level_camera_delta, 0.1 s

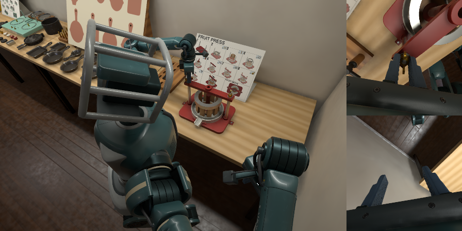R 169 540 170, 0 100 1, -29 -1 96, 69. L 27 686 813, 0 100 1, 0 1 -100, 18. Base. Camera 896, -6 77 64, 100 8 0

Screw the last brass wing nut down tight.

R500500500 L500500500500520500482 B500500500
